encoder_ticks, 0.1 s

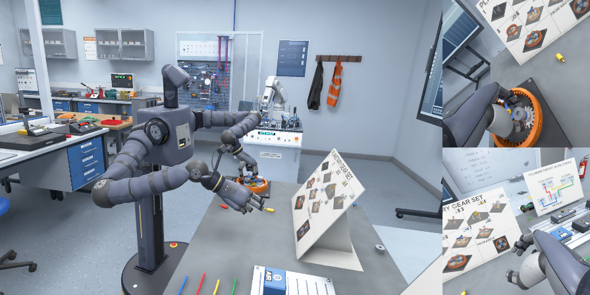R joints 20 65 -10 110 66 -50 70, 584 -333 148, 36 68 -64, 89 -46 0, 35, tips 15 22 124, 24 71 125, 6 72 125, -10 40 66, -21 39 60. L joints 93 23 -100 123 55 -98 115, 451 41 65, 0 0 -100, -97 -25 0, 22, tips 16 -26 125, 24 -63 127, 6 -63 126, -10 -40 66, -22 -39 60. Torso joints 643. Base. Camera 771 -1105 562, -36 89 -28, 92 38 3
2281,2790,1940,3297,2794,1480,2844,35,15,22,124,24,71,125,6,72,125,-10,40,66,-21,39,60,3108,2307,916,3450,2669,936,3356,22,16,-26,125,24,-63,127,6,-63,126,-10,-40,66,-22,-39,60,643,0,0,2048

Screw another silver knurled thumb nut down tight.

2279,2791,1941,3296,2795,1482,2843,35,15,21,124,23,72,125,6,73,125,-10,40,66,-21,39,60,3114,2392,905,3495,2617,1102,3138,5,17,-46,119,22,-55,123,6,-56,122,-10,-40,64,-21,-39,58,643,0,0,2048
